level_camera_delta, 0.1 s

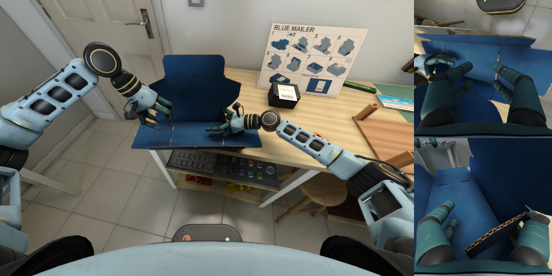R 32 438 413, -88 35 30, 32 0 95, 96, tips 19 -56 131, 19 57 131, -19 56 131, -19 -57 131. L -149 345 331, 39 92 1, -92 39 -1, 31, tips 18 22 131, 19 -25 131, -19 -26 131, -19 27 131. Base. Head 0 53. Camera 1267, 0 80 60, 100 0 0

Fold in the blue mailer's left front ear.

R499508500503500498499t500499500i500498500m500500500r500503501 L471497464499501486483t500494500i500511500m500512500r500487500 B500500500
